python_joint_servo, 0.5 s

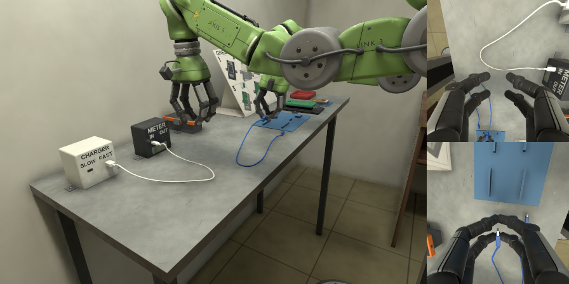R joints -13 -36 65 87 127 129 -41, 435 -144 67, 23 -6 -97, -97 -9 -23, 0, tips 18 -4 145, 18 5 145, -18 9 145, -18 -9 145. L joints -1 -19 87 49 76 -164 -105, 478 185 142, -3 -2 -100, 100 -1 -3, 26, tips 18 21 146, 18 -21 147, -18 -21 147, -18 21 147. Torso joints 741. Base. Camera 60 685 343, 55 -74 -38, -82 -57 -5
right.servo_j([-0.226, -0.635, 1.130, 1.525, 2.216, 2.259, -0.708])
right.gripper.move(0.000)
right.move_thumb(0.018, -0.004, 0.145)
right.move_index(0.018, 0.005, 0.145)
right.move_middle(-0.018, 0.009, 0.145)
right.move_ring(-0.018, -0.009, 0.145)
left.servo_j([-0.018, -0.333, 1.523, 0.847, 1.326, -2.868, -1.824])
left.gripper.move(0.026)
left.move_thumb(0.018, 0.021, 0.146)
left.move_index(0.018, -0.021, 0.147)
left.move_middle(-0.018, -0.021, 0.147)
left.move_ring(-0.018, 0.021, 0.147)
torso.move(0.741)
base.move(0.000, 0.000, 0.000)

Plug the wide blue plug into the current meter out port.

right.servo_j([-0.600, -0.684, 0.773, 1.769, 2.151, 1.315, 0.298])
right.move_thumb(0.018, -0.004, 0.143)
right.move_index(0.018, 0.002, 0.142)
right.move_middle(-0.018, 0.002, 0.142)
right.move_ring(-0.018, -0.002, 0.142)
left.servo_j([-0.185, 0.120, 1.408, 0.344, 1.247, -2.606, -1.826])
left.move_thumb(0.018, 0.021, 0.147)
left.move_middle(-0.018, -0.022, 0.147)
